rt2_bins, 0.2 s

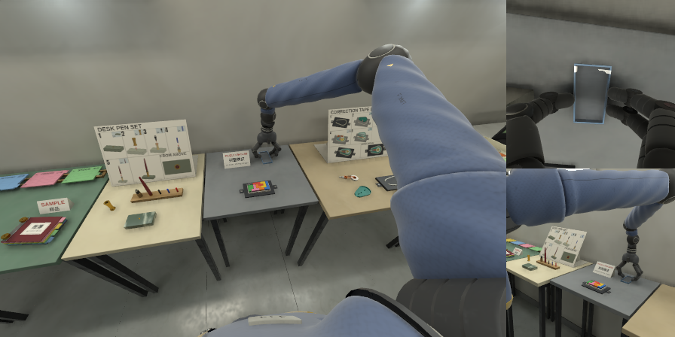R 905 -272 794, 0 0 -100, 0 -100 0, 51, tips 0 -37 162, 15 36 163, -15 36 163. Camera 139 -24 1444, 71 -16 -68, -22 -98 0

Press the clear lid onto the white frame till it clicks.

0 128 129 125 128 128 128 185 128 129 128 128 127 128 128 127 128
